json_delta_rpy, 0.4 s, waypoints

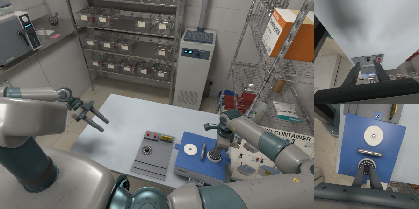R 514 -452 120, 0 0 -100, 100 2 0, 20. L 494 158 158, 1 -71 -71, 100 2 0, 50. Base. Camera -52 -285 912, 71 19 -68, 27 -96 2

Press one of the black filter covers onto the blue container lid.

{"right": {"position": {"x": 0.0, "y": 0.0, "z": -6.0}, "rotation": {"roll": 0.0, "pitch": -0.4, "yaw": -0.2}, "grip": 0.10}, "left": {"position": {"x": 0.1, "y": 0.9, "z": -0.2}}, "base": {"forward": 0.0, "left": -0.2, "turn_left": 0.0}}
